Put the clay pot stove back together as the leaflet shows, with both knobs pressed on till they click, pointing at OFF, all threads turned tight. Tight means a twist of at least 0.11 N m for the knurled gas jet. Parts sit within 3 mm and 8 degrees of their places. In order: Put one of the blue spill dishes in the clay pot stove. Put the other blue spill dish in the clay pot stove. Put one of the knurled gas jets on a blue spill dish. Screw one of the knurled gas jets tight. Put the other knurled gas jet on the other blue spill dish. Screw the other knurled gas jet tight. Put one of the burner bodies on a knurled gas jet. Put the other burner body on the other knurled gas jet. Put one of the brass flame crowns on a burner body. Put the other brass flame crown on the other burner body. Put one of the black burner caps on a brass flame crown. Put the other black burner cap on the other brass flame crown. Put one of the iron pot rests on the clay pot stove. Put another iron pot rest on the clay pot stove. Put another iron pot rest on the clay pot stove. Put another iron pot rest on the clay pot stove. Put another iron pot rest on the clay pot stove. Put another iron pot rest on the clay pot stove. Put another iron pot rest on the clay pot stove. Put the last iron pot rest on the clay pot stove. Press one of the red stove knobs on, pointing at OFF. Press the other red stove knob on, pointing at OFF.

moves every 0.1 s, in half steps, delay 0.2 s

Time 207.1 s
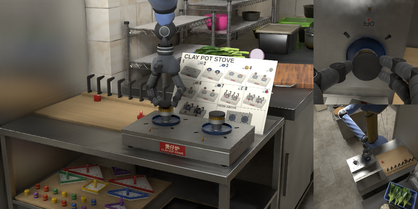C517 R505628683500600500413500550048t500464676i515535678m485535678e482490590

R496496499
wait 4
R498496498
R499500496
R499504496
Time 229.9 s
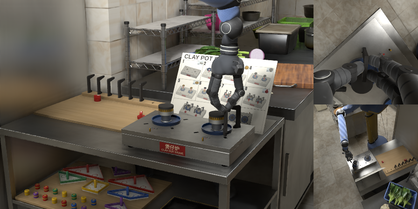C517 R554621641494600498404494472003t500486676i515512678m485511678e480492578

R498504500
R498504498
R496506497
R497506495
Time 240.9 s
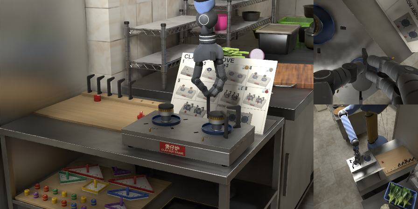C517 R545618674506600501596494527003t500486676i515512678m485511678e482491590

R498504498
hold
hold
hold
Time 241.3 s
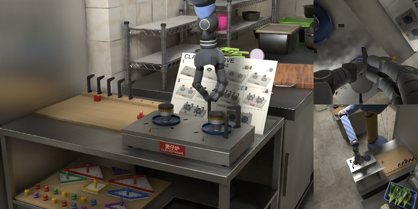C517 R546621674506600501596494527003t500486676i515512678m485511678e482491590

hold
hold
R496494499
hold
R496496499
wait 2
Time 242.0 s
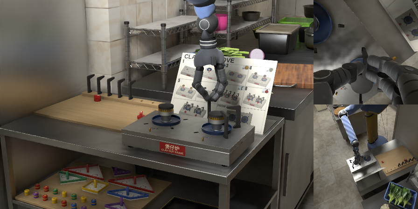C517 R545621674506600501596494527003t500486676i515512678m485511678e482491590

R498494498502502500500
R499496496506500501500
R497498491510498502500
R497502491
R496504497
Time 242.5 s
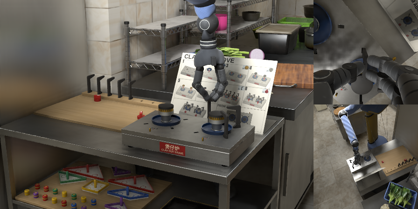C517 R546621674506600504596493527003t500486676i515512678m485511678e481491588

R496508501
R498496500
R498494498
hold
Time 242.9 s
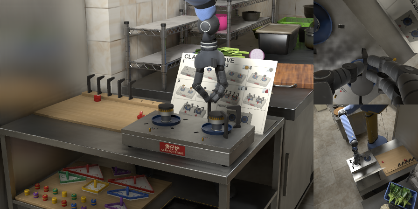C517 R545622674505600506596493527002t500486676i515512678m485510678e481490587

hold
hold
hold
R500494500
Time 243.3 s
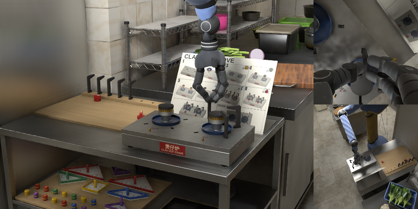C517 R546621673505600506596493527003t500486676i515512678m485510678e481490587

R504492501
R502492500
hold
hold
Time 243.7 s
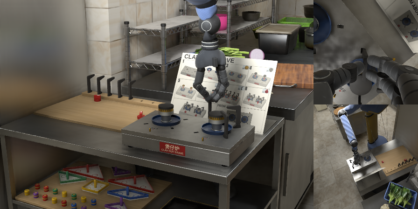C517 R547621674505600506596493527003t500486676i515512678m485510678e481490587

R495494495506500503500
R491496494509498506500
hold
R495494495
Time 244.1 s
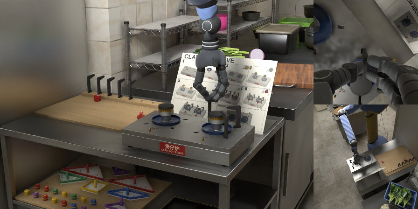C517 R546621674503600509596494528003t500486676i515512678m485510678e481490585

hold
hold
hold
R498498500
R498498500500500498500
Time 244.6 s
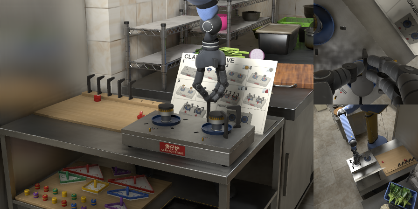C517 R545621673503599510596495528003t500486676i515512678m485510678e481489585

R498502500
R498506498
R498508498
R498506498i500489495m500489496
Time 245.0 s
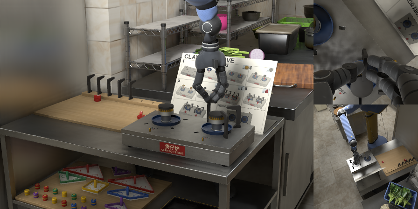C517 R546622674503599510596494528003t500486676i515512678m485510678e481490585

R496506497
R496506497
R496506497
R498506498
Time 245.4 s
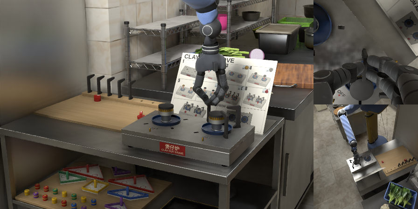C517 R546625673503599510596494528003t500486676i515512678m485511678e481490586

R498508498
R496494499
hold
hold
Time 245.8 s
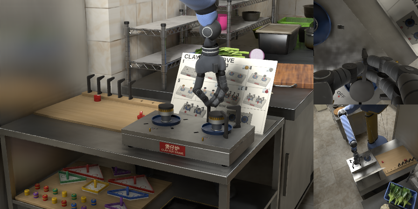C517 R545625673504599510596494528002t500486676i515512677m485511678e481490587

hold
hold
hold
R498496500t500507498i500495498m500494498
R498498500t500501500i500499500m500499500
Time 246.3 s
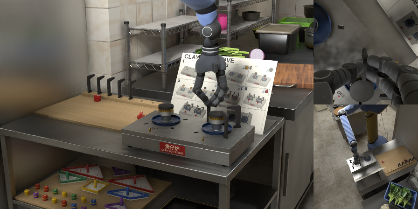C517 R546625674504599510596494528003t500486676i515512677m485511678e481490587

Rt500499500i500501500m500502500
Rt500497500i500503500m500503500
Rt500496499i500504499m500504499
Rt500494500i500506500m500508500
Rm500507500
Rt500498501
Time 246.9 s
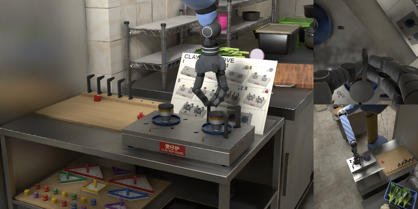C517 R546626674503599510596494528012t500481676i515516677m485516678e481490587

Rt500499500
hold
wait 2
R496476499t500498500i500503500m500502499
R493458505
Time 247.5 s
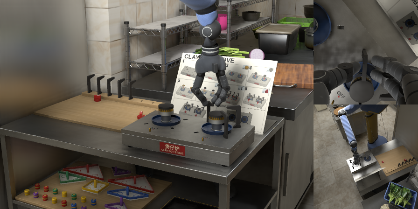C517 R546625674504599510596494528019t500478676i515519678m485521679e481490587

R480460527500492498500
R463474553500482498500
R447488581498470498500
R436496599498460498500
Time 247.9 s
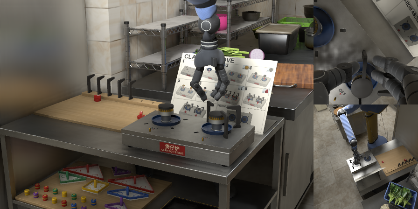C517 R543619678504599511594493532023t500477676i515522678m485522678e481490587

R431502606497452495500
R431504605497448495500
R431502606496442497500
R431502606496440497500
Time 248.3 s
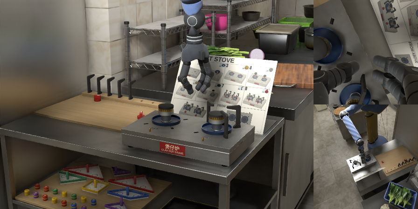C517 R530619699503599510580491560023t500477676i515522678m485522678e482495600

R431504606496436497500
R431504606496434497500
R431504606496432497500e487530611
R431504606496432497500
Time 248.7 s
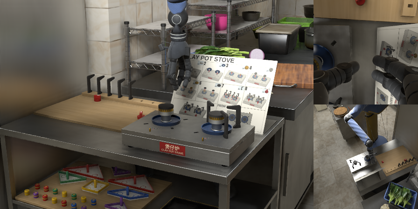C517 R515621723501600508544492590023t500477676i515522678m485522678e482502620

R432500609498430498500
R429504606498430498500
R431504605498432498500
R431504606500434500500
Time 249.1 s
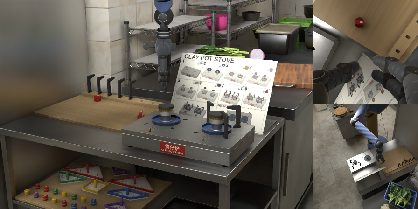C517 R498622749498600505487494599023t500477676i515522678m485522678e477507642

R431504605500438500500e452516622
R431504605500440498500e446512625
R433502605500446498500e437510620
R434504599500452500500e430500623
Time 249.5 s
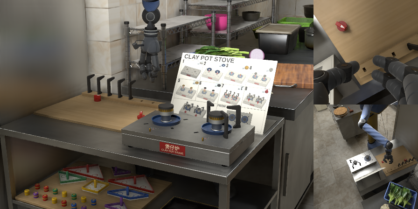C517 R486624770496600504447495585023t500477676i515522678m485522678e467510666

R442506588502462500500e433498607
R449506577502470498500e434506595
R458510558502478498500
R467512545502484498500
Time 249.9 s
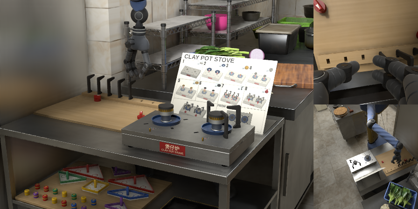C517 R473626791495600502422495562023t500477676i515522678m485522678e454509688

R480514527502490498500
R486516512
R494510501
hold
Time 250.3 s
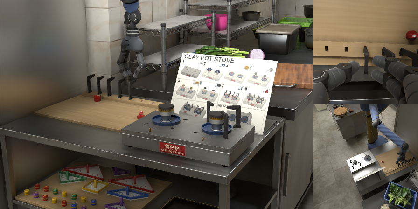C517 R467630800495600502416495554023t500477676i515522678m485522678e448511696

hold
hold
hold
hold
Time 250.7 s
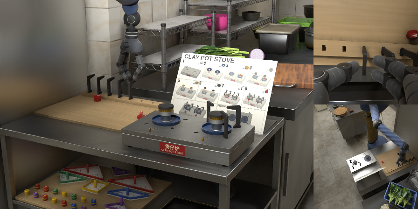C517 R466631801496600503416495554023t500477676i515522678m485522678e448512696

R499496496
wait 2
R497496495
hold
R496498497t500504500i500497500m500497500
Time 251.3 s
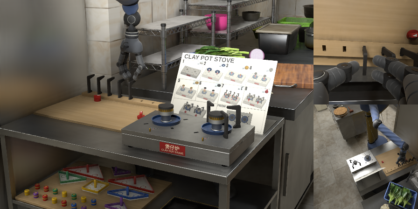C517 R467631800495600503416495554023t500477676i515522678m485522678e448512695

R496510497500498500500i500496500m500496500
R496524497t500504500i500496500
R496526497t500504500i500496500m500496500
R498518498t500504500i500496500m500496500
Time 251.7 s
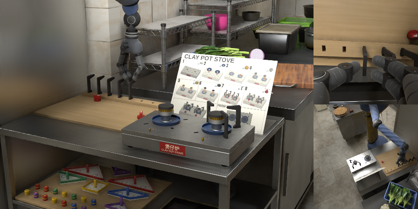C517 R467634800495600502415495553016t500480676i515519678m485519678e447514696

R499508496t500504500i500496500m500496500
Rt500504500i500496500m500496500
Rt500504500i500496500m500496500
Rt500504500i500496500m500496500
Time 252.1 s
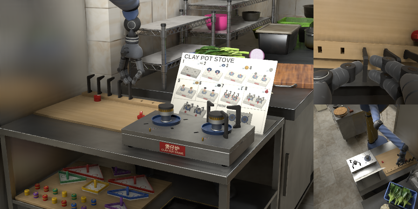C517 R467637800495600502415495553008t500485676i515515678m485515678e446515697

Rt500501500i500499500m500501500
Rt500505498i500496499m500497499
R497494495t500510495i500492497m500493497
R497484495t500514493i500489495m500489495
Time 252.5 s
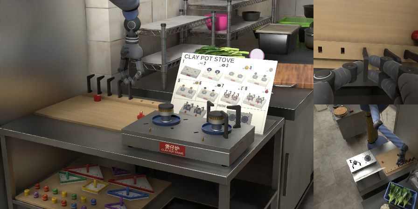C517 R467637800495600503415495553005t500486677i515513678m485514678e446515697

R499470494
R505464479t500514494i500489495m500489496
R515466458500502500500
R530466426500506500500
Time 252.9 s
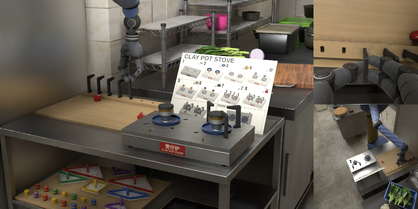C517 R468632797496600503415495553003t500487676i515512678m485513677e449513694

R542466401500510500500t500513494
R550466386500514502500e564480403
R549466382498514502500
R549466382498516502500
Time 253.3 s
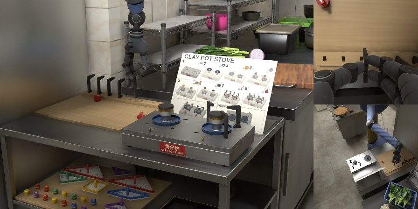C517 R478626777496600503420495560003t500487676i515512678m485513677e464508673

R549468382498518502500
R549466382500518502500
R549466382500520502500
R551466382500520502500
